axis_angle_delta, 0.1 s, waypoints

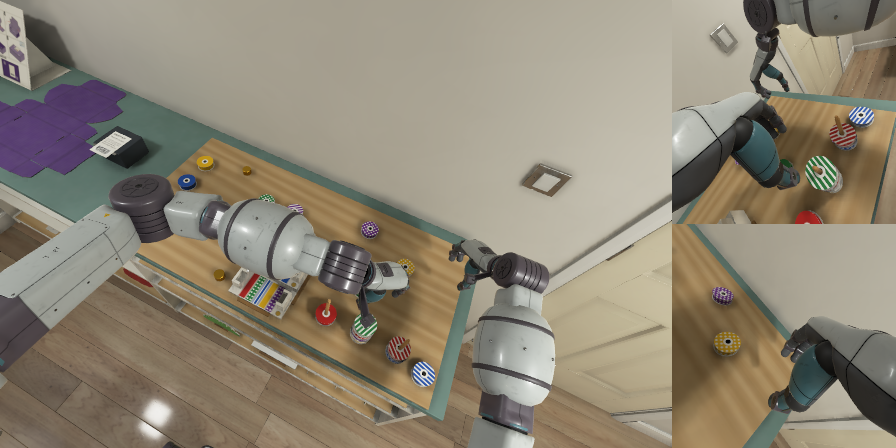R 857 -452 121, 0 0 -100, 91 40 0, 73, tips 21 11 153, 30 104 155, 5 105 155. L 634 -263 194, 1 -1 -100, -78 62 -1, 73, tips 22 -11 153, 30 -104 155, 5 -104 155. Base. Camera 280 -222 944, 55 16 -82, 42 -90 10

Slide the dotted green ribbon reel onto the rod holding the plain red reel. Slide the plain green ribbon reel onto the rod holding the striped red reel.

right position: -4.5 7.8 -1.1; rotation: 0.78 -0.33 0.53 0.1; gripper: 7.3; thumb: 0.0 0.0 0.0; index: 0.0 0.0 0.0; middle: 0.0 -0.1 0.0
left position: 4.4 9.7 -0.7; rotation: 0.57 0.09 0.82 0.8; gripper: 7.3; thumb: 0.0 0.1 0.0; index: 0.0 0.0 0.0; middle: 0.0 0.0 0.0
base: 0.0 0.0 0.0
